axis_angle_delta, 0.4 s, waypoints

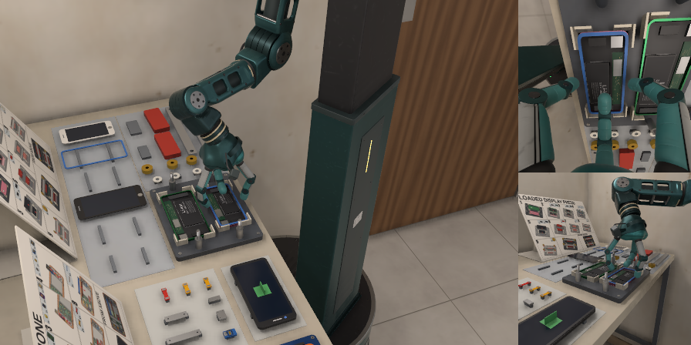R 44 304 41, 0 1 -100, 91 42 0, 58, tips 0 -52 152, 42 24 153, 10 -6 134. Base. Camera -661 1200 1030, 43 -64 -63, -82 -58 3

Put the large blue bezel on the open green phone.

position: 7.2 1.2 4.5; rotation: 0.03 0.01 -1.00 18.4; gripper: 5.8; thumb: 0.0 0.0 0.0; index: 0.0 0.0 0.1; middle: 0.0 0.0 0.0
base: 0.0 0.0 0.0
